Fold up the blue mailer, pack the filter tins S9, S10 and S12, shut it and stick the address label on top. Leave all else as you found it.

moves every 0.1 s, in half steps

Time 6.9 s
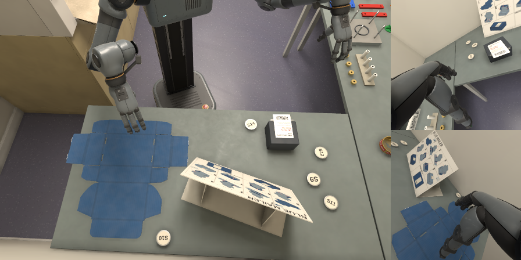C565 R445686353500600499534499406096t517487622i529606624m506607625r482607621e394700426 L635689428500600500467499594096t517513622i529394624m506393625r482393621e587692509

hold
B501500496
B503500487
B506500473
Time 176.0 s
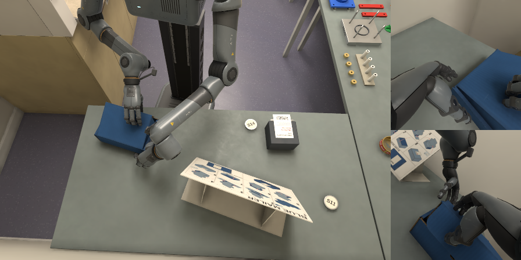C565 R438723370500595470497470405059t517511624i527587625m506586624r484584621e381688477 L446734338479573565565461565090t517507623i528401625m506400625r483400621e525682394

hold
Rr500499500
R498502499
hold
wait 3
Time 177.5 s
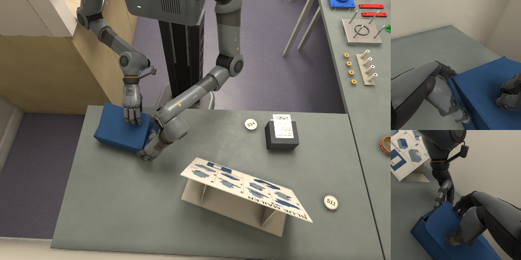C565 R438721370500595469498469405055t516512624i527585625m506583624r484583621e381688478 L446736344457575550546470584091t517507623i528400625m506399624r483400621e533691412

R499476494493500500500i500495500m500497500r500499500
R497478493493500500500t501506500m500497500e494496498 Lt500499501
R498480492493500500500i500495500m500497500e493496496
R498488492494500501500i500496500r500499500
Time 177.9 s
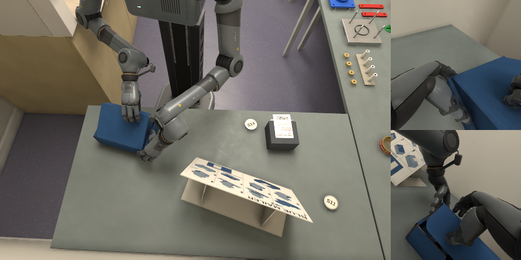C565 R437716369499593464498464407049t516514623i527580625m506580624r484582621e380687478 L446736344457575550546470584091t517507624i528400625m506399624r483400621e533691411

Rt501506500i500496500m500497500
Lt500498501
R499500497498500499500r500499500
Li500501500m500502501
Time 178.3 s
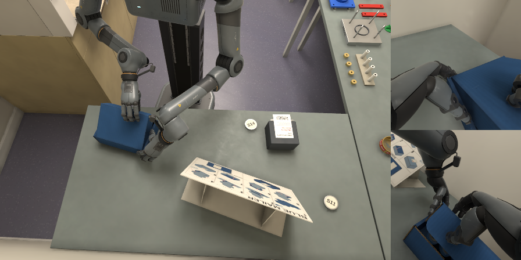C565 R437715369499593463498463407046t516515624i526577625m506577624r484581621e380687478 L446736344457575550546470584091t517507624i528400625m506399624r483400621e533691411

R499502497t501504500i500499500m500501500 Lt500498500r500504500
Rt501502500i500501500 Lt500493501i500504501m500503500r500505500
R498504492496498500500t501501500 L501506503t500488502i500507502m500504500
R496508488493496500500m500501500 L501510503t500490502i500506501
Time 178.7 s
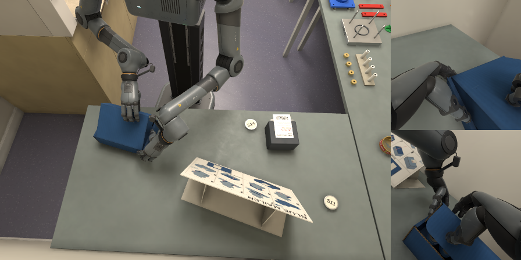C565 R437715368500593462499462407048t516514624i526578625m506578624r484581621e380687478 L446736344457575550546470584089t518505624i528400625m506399625r483405621e533691412

R494512487490498501500t501501500i500501500r500498500 L501510503t499493502i500505501r500502500
R496516488488500500500 Lt499495501i500504500m500503500
R496518491488500500500r500499500 Lt499496500i500503500
R497518493491500499500t500504500 Lt499495501i500503501
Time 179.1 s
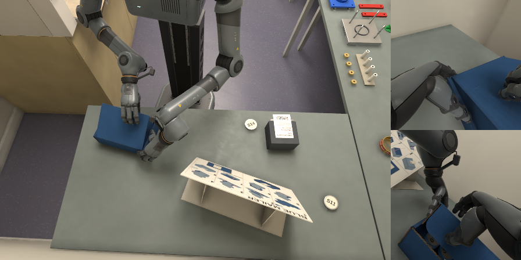C565 R436718367500590456500456410051t517511624i526579625m506579624r485579621e380687480 L446736344457575550546470584089t518506624i528401625m506400624r483406621e533691411

R498512496t500505500 Lt499496501
R498506496497500501500t500506500 Lt499497501i500502501
R499502494 Lt499498500m500502500
Rt500506500 Lt498497500
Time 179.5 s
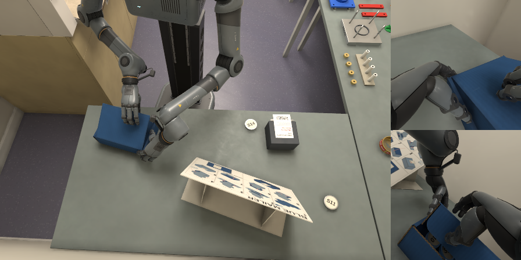C565 R436719367500589454500454411051t517512624i526579625m506579624r485579621e381687481 L446736344457575550546470584089t519506624i528400625m506400624r483406621e533691411

Rt500507499 Lt498495501i500503501
R499504497 Lt498497501
R498510499 Li500502500
R500518500500498500500t501506500 Lt498498501
